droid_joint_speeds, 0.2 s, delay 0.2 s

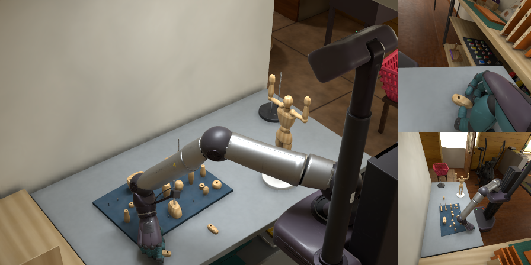R joints -37 79 -7 55 -141 -76 57, 427 351 1, -15 -19 -97, -79 62 0, 14, tips 17 26 106, 17 68 107, 6 44 74, -10 40 66, -21 39 60. Torso joints 682. Base. Camera -688 1086 1517, 62 -49 -61, -62 -79 0

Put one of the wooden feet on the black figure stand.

[0.00, 0.00, 0.00, 0.00, 0.00, 0.00, 0.00, 0.89, 0.001, 0.022, -0.001, 0.006, -0.025, 0.000, 0.000, 0.000, 0.000, 0.000, 0.000, 0.000, 0.000, 0.000, 0.000, 0.000, 0.000, 0.000, 0.00]
